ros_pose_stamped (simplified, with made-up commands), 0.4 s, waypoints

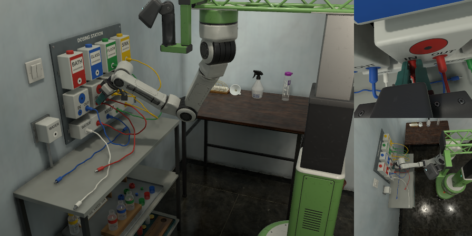R 939 -60 221, 67 -1 -74, -1 -100 0, 14. Base. Camera -60 1290 842, 37 -84 -40, -92 -39 -2
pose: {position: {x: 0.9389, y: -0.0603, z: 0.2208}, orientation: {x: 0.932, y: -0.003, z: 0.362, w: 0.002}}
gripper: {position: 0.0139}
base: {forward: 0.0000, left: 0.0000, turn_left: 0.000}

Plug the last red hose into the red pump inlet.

pose: {position: {x: 0.9391, y: -0.0603, z: 0.2204}, orientation: {x: 0.932, y: -0.003, z: 0.362, w: 0.002}}
gripper: {position: 0.0289}
base: {forward: -0.0002, left: 0.0000, turn_left: 0.000}
